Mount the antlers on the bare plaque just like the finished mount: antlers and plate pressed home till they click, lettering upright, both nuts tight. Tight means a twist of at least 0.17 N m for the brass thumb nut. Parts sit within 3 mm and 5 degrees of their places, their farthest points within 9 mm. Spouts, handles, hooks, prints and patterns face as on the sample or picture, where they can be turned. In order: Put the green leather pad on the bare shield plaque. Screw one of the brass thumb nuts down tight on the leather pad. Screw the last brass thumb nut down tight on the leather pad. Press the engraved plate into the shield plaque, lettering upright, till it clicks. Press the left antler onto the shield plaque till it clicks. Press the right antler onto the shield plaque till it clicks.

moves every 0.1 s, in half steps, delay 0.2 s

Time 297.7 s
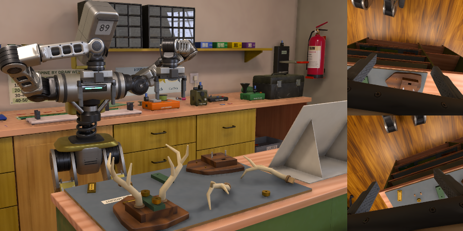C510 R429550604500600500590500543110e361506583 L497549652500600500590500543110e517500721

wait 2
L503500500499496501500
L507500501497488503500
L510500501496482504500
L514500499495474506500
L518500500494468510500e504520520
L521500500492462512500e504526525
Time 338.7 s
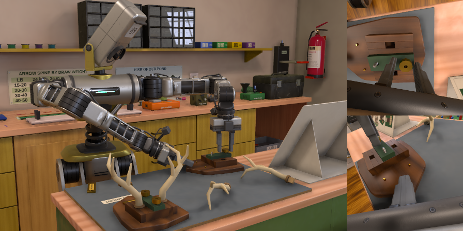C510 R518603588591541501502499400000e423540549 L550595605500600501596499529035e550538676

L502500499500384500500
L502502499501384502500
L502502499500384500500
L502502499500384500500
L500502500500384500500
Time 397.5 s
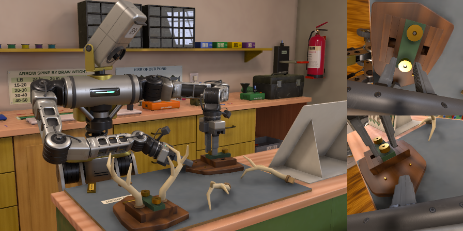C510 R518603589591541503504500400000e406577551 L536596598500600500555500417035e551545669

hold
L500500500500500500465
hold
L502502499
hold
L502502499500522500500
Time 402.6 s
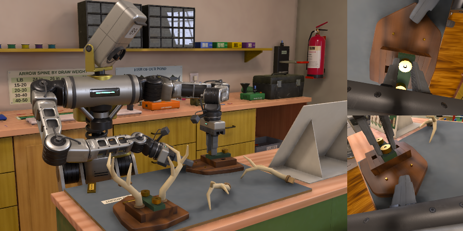C510 R518603590592538504504500400000e405579551 L537596599500600501463499593024e551544669

hold
L501500502500506500513
hold
hold
hold
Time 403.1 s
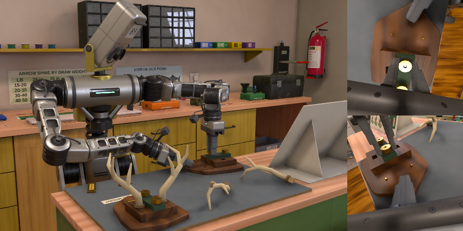C510 R518603590592538504504500400000e405579551 L536596599500600501468499595037e551544669

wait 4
L502502499
hold
hold
R488492496 L501502497
R477460495
R471420495499500511500
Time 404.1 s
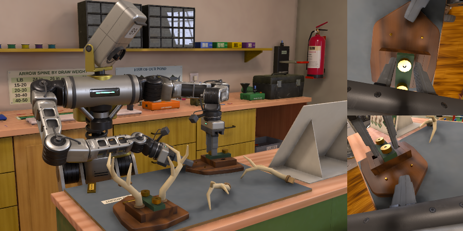C510 R516601589591541503504500400000e405578550 L537596598500600501469499595037e551544669

R463402491500500517540e502406455
R460392488499500522540
R459388486500500525540
R460386488499500528513
R458386489498498530500e497378491 Le500502500
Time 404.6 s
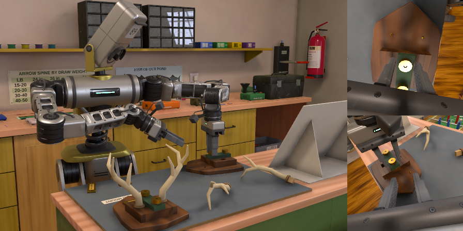C510 R506573586583556503503500400044e405551540 L537596598500600501469499595037e551544669

R455388486498498532500
R447394482500500536500
R423418478500500538500
R397446472498500539500
R381474462498500539500
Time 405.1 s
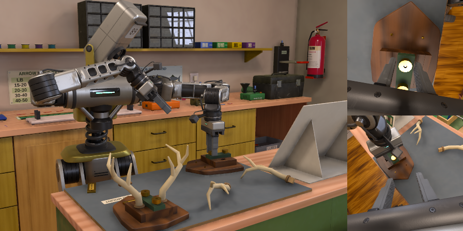C510 R489547581560580502504500400044e401523539 L537596599500600501469499595037e551545669

R374494461500500538500
R372502459500500536500
R371502457500500536500
R371502457499500534500e421496497
R372502459499500534500e418496503
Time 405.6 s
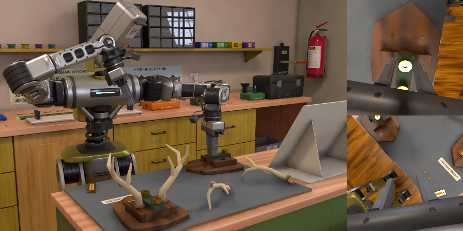C510 R458544572534594502504500400044e382519536 L537596598500600501469499595037e551545669

R372502459498500532500e417504505
R374504459498500530500e417510510
R376508458499500528500e414514515 L500500500
R383510462500502523500
R410510472500502517500
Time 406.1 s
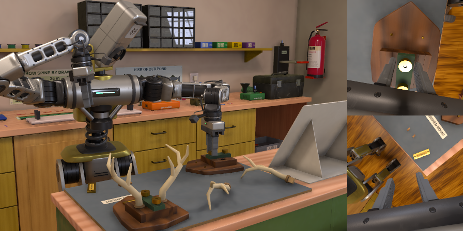C510 R424545561506600500505500400044e358520539 L537596598500600501469499595037e551545669

R440508480500500513500
R471506491e478502510
R492504496
hold
hold
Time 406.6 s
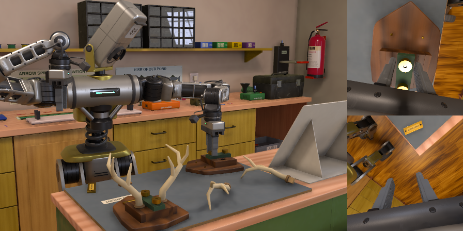C510 R409546557497600500504501400044e348523542 L537596599500600501469499595037e551545669

hold
hold
L500478500
L500454500
L500426500
L500408500
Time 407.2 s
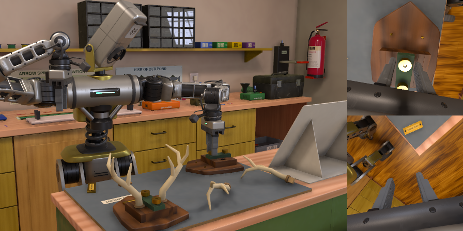C510 R410546556497600500504500400044e348523542 L537593598500600501469499595037e551544668

L500420500
L500446500
L502474499
hold
L500500500
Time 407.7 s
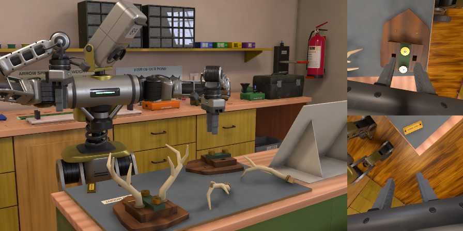C510 R410547556497600500504500400044e348523542 L537574598500600501469499595037e552541665

hold
hold
hold
hold
L498500501
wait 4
L498502494e502492495
L492504484499500503500
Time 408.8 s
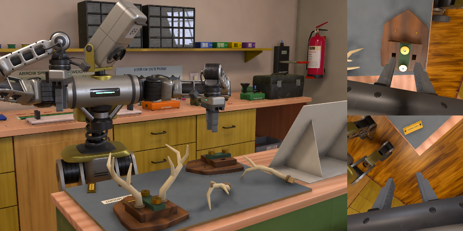C510 R410547556497600500504500400044e348523542 L537573599500600501469499595037e552541665

L485506474499500504500
L477508464500502506500
L469510453500504506500
L460512446498502507500e500504445
L453516438498502507500e497500436
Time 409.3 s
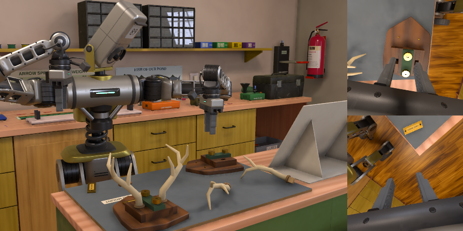C510 R410546556497600500504500400044e348523542 L532575590496600501470498595037e553542656

L445516432500504506500e493498424
L434518430501504508500e486504416
L424518427501504508500e482500415
L416520427500504506500e474496412
L408520430501504504500e463502405
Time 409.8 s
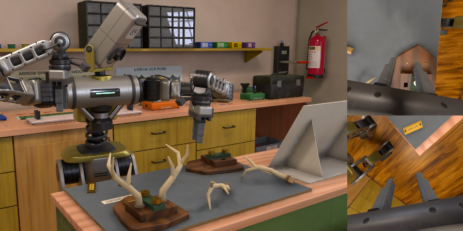C510 R410546556497600500504500400044e348523542 L515580572489599501473496596037e550542635

L401520434e454500404
L396522438503504501500e451492411
L394522443502504499500e440488411
L390522451501502497500e434490417
L391522459499502498500e432490426
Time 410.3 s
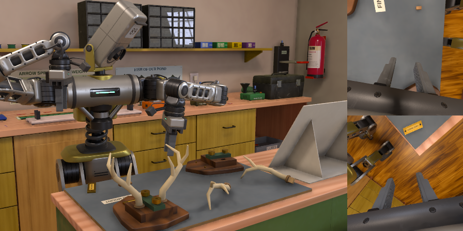C510 R410547556497600500504501400044e348523542 L488586554488599505477493597037e536540609

L394524469499504496500e427490434
L398524474498504494500e425488441
L402522479498502494500e423486448
L410520484497502492500e426490458
L418520490496502493500e434492468
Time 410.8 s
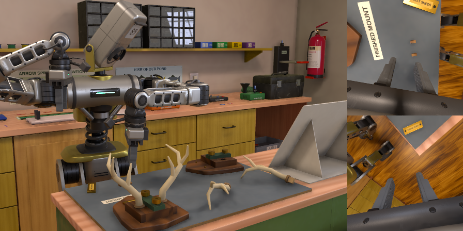C510 R410547556497600500504501400044e348523542 L459592545492600505479494598037e516537591

L426518494496502495500e435492471
L437516496496502495500e444494479
L447514499496502495500e450494483
L458512500497502497500e463498490
L468506500497500499500e472498493
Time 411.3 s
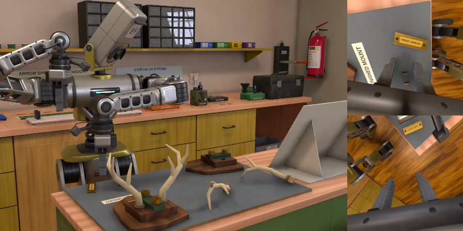C510 R410547556497600500504500400044e348523542 L439597544499600502481498598037e499535584

L481504500497500499500e482494496
L492502501e490500497
L496502501e497504499
hold
L500500500
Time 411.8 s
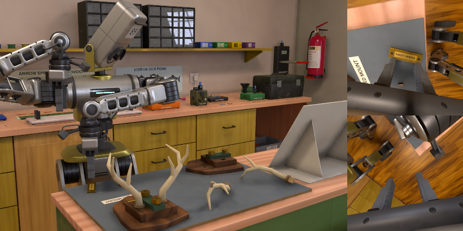C510 R410546556497600500504500400044e348523542 L434598544500600500481500598037e494535583

hold
L502506499500500500540
L500520500500500500540
L500532500500500500540
L500536500500500500524
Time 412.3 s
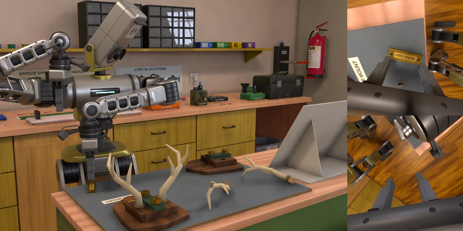C510 R410547556497600500504500400044e348523542 L434601544500600500481500598080e494536583

L500534500
L500528500
L500520500
hold
hold
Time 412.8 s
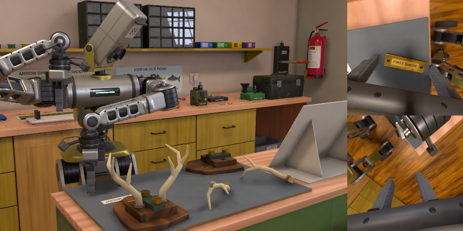C510 R410547556497600500504500400044e348523542 L434609544500600500481500598101e494540583

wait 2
L500500500500500500460
L500500500500500500460
L500500500500500500460
L500500500500500500490
L500500500500500500490
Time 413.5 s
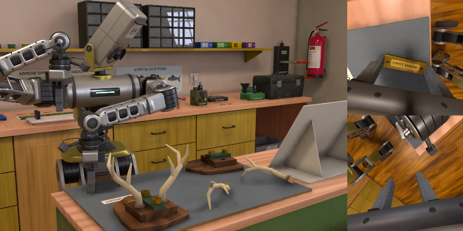C510 R410547556497600500504500400044e348523542 L434609544500600500481500598080e494540583

L500500500500500500490
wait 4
L503480501500496500500
L513460506500488500500
L546464524500460500500
L578478543500432500500
L593488549500416500500
L590492547500412500500
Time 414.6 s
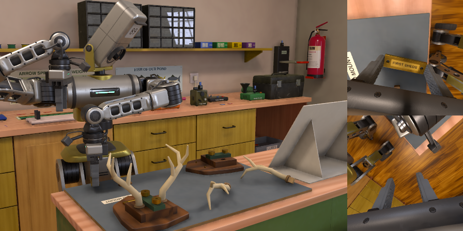C510 R410547556497600500504501400044e348523542 L444602549500600500454500589080e505536586

L583496546500412500500
L579496545502412499500e569484548
L576496542502412499500e564486550
L573496541500412500500e561486555
L572494539500412500500
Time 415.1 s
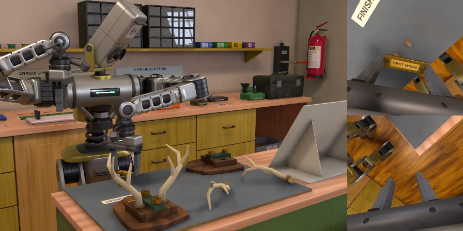C510 R410546556497600500504501400044e348523542 L467601561500600500403500525080e526532599

L572494539501412502500
L570496537500412500500
L570496537500412500500
L571496539502412499500
L573496541502412499500
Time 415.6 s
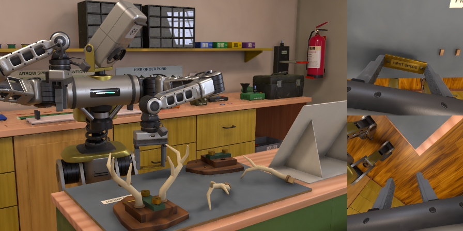C510 R410546556497600500504501400044e348523542 L486599572500600499417500445080e541530617

L575494540500412500500e533496578
L577494541500412500500e532496586
L581494544500412500500e527504592
L585494545500414500500e519506593
L588496548500416500500
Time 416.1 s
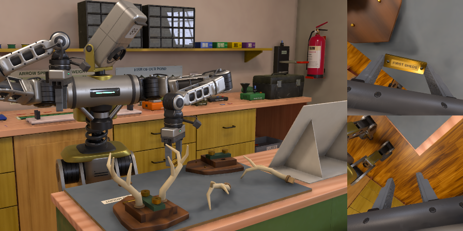C510 R410546556497600500504501400044e348523542 L505598582500600499478500402080e550530640

L586498547500424500500
L560512532500448500500
L529524516500474500500
L510518503502490499500
L502506499
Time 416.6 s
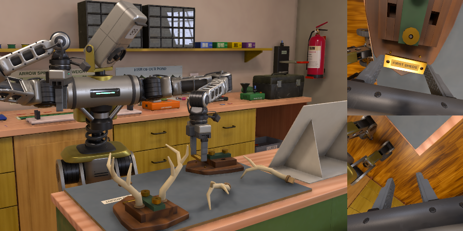C510 R410546556497600500504501400044e348523542 L526600593500600499543499410080e552534660

hold
hold
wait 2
L500502500
L498506501
L498510501
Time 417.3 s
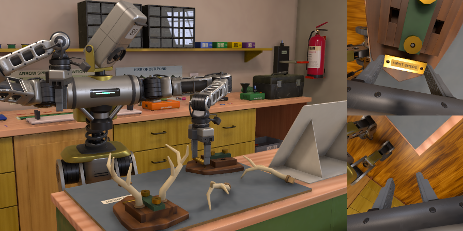C510 R410547556497600500504500400044e348523542 L526601593500600500543500410080e552534659

L498510501
L500510500
L500510500
L500512500
L500512500
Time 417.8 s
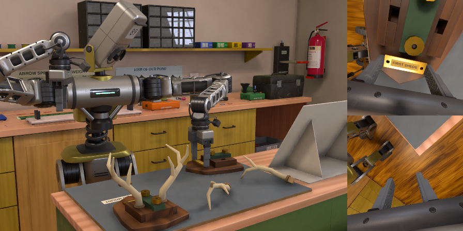C510 R410546556497600500504500400044e348523542 L526604593500600500544500410080e552535659

L500514500
L500516500498500501500
L500520500
L500524500
L500528500
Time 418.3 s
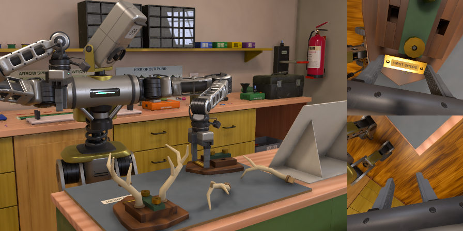C510 R409546557497600500504500400044e348523542 L526605593500600500543500410080e552535658

L500532500
L500536500
L501500497
hold
L499502498
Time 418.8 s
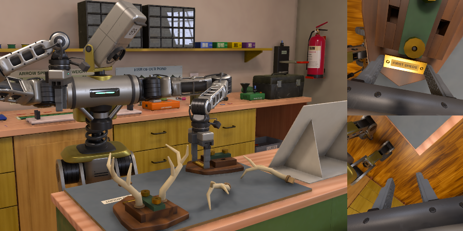C510 R409547557497600500504500400044e348523542 L526605593500600500543500410080e552536658

hold
hold
hold
L498496501
L498492501
hold
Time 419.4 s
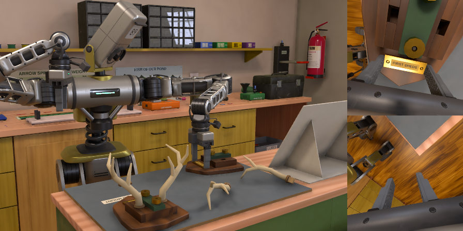C510 R410546556497600500504500400044e348523542 L526605593500600500544500410080e552536658

hold
hold
L500498500
L500500500499500498510
L500500500499500498508
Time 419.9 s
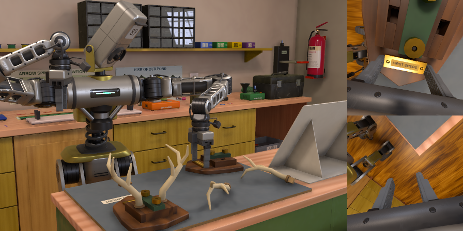C510 R410546556497600500504501400044e348523542 L526605593500600500543500410080e552536659

hold
hold
hold
hold
L500480500501502502500
L501454497501508502500
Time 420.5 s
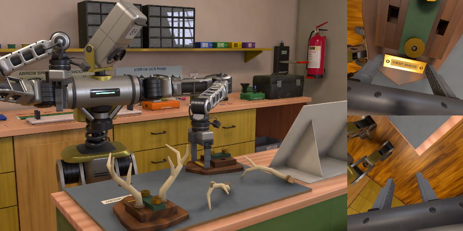C510 R410546556497600500504500400044e348523542 L526604593500600499543499410088e552536659

L506426479500532500500
L509406459501560497460
L512406447501578497460e494458451
L512420443502586499460e493462448
L513442434502588499486
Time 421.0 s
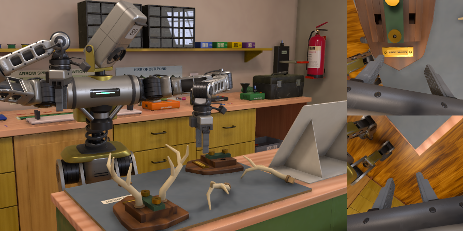C510 R410547556497600500504501400044e348523542 L527584585500600500504500400052e552529653

L515464425502588499500
L515484421502588499500
L518496416502590499500
L519500413500590500500
L519502413500588500500
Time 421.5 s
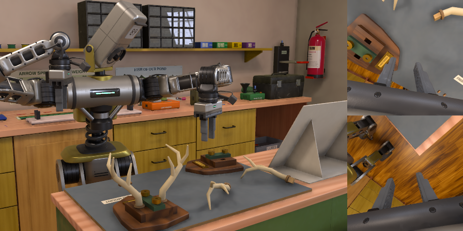C510 R410546556497600500504500400044e348523542 L532575563501600502423502437038e548525634

L518504411500588500500e462496420
L519506409500590500500
L520520411500590500500
L520536415502586499500
L516548429502572499500
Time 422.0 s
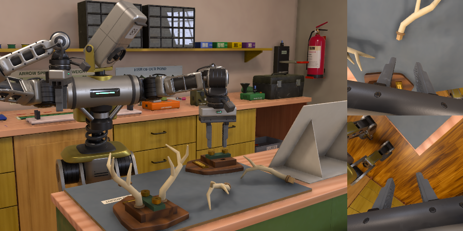C510 R410546556497600500504500400044e348523542 L536577541500600503400500507038e536526611

L512554443500558500500
L514558453500550500500
L509554471499534498500
L505548490499516498500
L504528499
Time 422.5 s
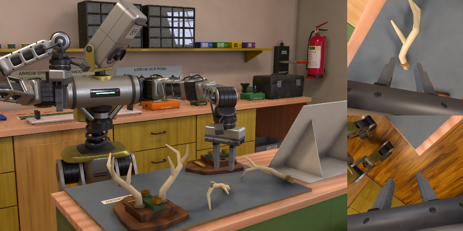C510 R410547556497600500504500400044e348523542 L539592526501600504418499557038e520536594

hold
hold
hold
hold
hold
L502514499498500501500
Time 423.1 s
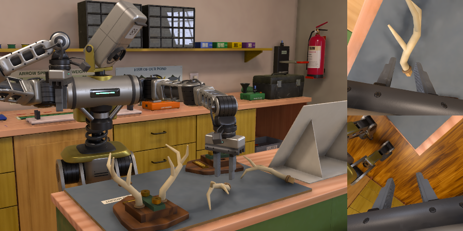C510 R410547556497600500504500400044e348523542 L539594526502600504418499558038e520537594

L503528501
L501536502
L500536500
L500532500
L500524500
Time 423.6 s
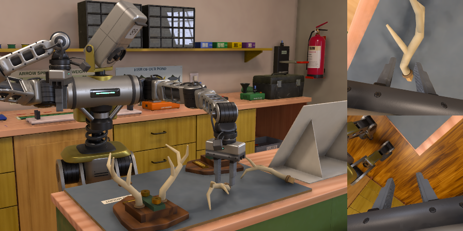C510 R410546556497600500504500400044e348523542 L540601526501600503418499558038e520541594

L501512502
L500504500
hold
hold
L500500500500500500463
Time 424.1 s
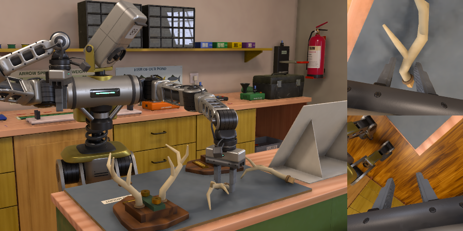C510 R410547556497600500504500400044e348523542 L540604526501600503418499558038e520543594

hold
hold
hold
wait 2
L500480500
L497460503498502501500
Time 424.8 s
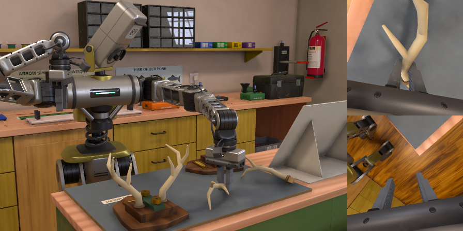C510 R410547556497600500504500400044e348523542 L540604526501600503418499558015e520543594

L489454517493504504500
L481458530488506508500
L474458536487506511500
L469454540485508512500
L460446550479512513500
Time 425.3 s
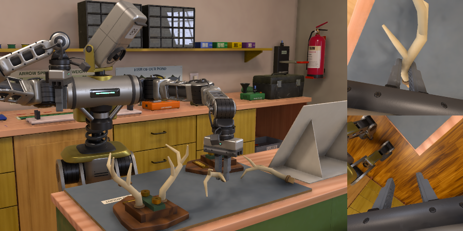C510 R410546556497600500504501400044e348523542 L537595531498600496420501561015e534536606

L453438560474516517500
L450434570469518521500
L451436578464520523500
L462450591459522522500
L476468603455522522500
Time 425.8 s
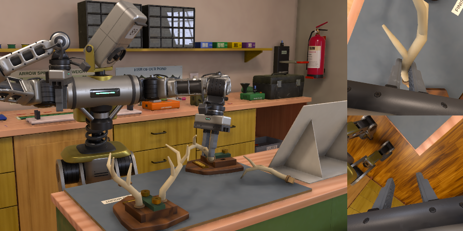C510 R410547556497600501504501400044e348523542 L525579546481595474429505570015e550534635

L487482610452522521500
L494490612453520518500
L496492611453518516500
L498492611452516514500e432498665
L501494614451514512500e416502649
